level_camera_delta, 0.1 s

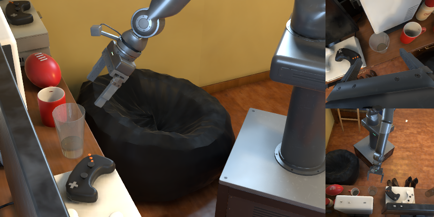R -157 790 1142, -60 78 -16, -27 0 96, 110. Camera 995, 1 60 80, 100 -2 0

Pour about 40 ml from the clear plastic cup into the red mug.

done
